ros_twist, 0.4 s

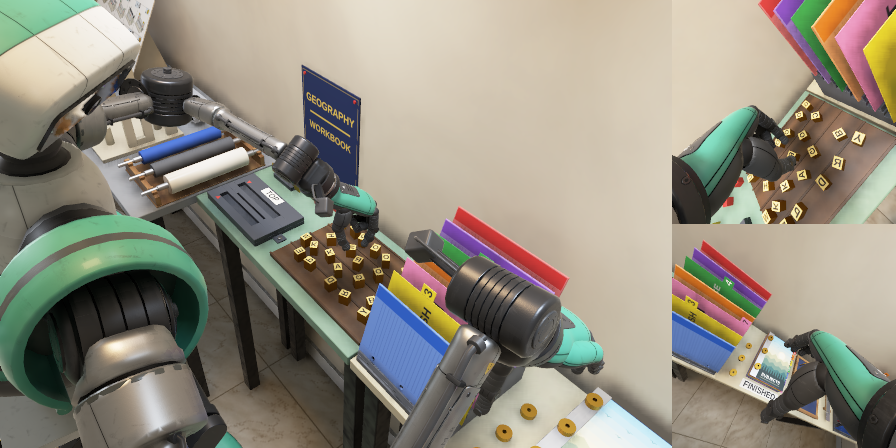R 380 -459 1093, 0 0 -100, 100 0 0, 96, tips 15 -12 123, 21 106 124, 4 106 125, -13 107 122, -28 104 102. L 489 -26 910, 0 1 -100, -95 31 0, 11, tips 15 -29 124, 15 -64 126, 6 -44 75, -10 -40 66, -22 -39 59. Base. Camera 24 -621 1585, 44 63 -64, 82 -58 0

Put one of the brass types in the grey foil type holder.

right_twist: {linear: {x: 0.000, y: 0.000, z: 0.000}, angular: {x: 0.00, y: 0.00, z: 0.00}}
right_gripper: {position: 0.096}
right_thumb: {thumb_x: 0.000, thumb_y: 0.000, thumb_z: 0.000}
right_index: {index_x: 0.000, index_y: 0.000, index_z: 0.000}
right_middle: {middle_x: 0.000, middle_y: 0.000, middle_z: 0.000}
right_ring: {ring_x: 0.000, ring_y: 0.000, ring_z: 0.000}
right_little: {little_x: 0.000, little_y: 0.000, little_z: 0.000}
left_twist: {linear: {x: -0.012, y: -0.026, z: -0.099}, angular: {x: 0.00, y: 0.00, z: 0.00}}
left_gripper: {position: 0.010}
left_thumb: {thumb_x: 0.000, thumb_y: 0.000, thumb_z: 0.000}
left_index: {index_x: 0.000, index_y: 0.000, index_z: 0.000}
left_middle: {middle_x: 0.000, middle_y: 0.000, middle_z: 0.000}
left_ring: {ring_x: 0.000, ring_y: 0.000, ring_z: 0.000}
left_little: {little_x: 0.000, little_y: 0.000, little_z: 0.000}
cmd_vel: {linear: {x: 0.000, y: 0.000}, angular: {z: 0.000}}
